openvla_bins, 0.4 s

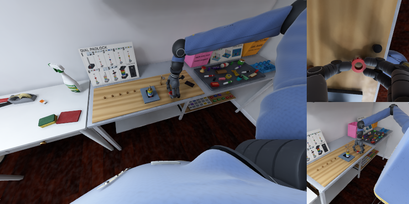R 143 -68 828, -1 61 79, 35 74 -57, 29, tips 0 -26 158, 15 25 159, -15 24 160. Base. Camera 638, 0 -61 -79

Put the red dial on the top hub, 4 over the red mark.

105 105 89 128 77 60 23 128 128 128 128 127 128 128 127 128 128 128 128
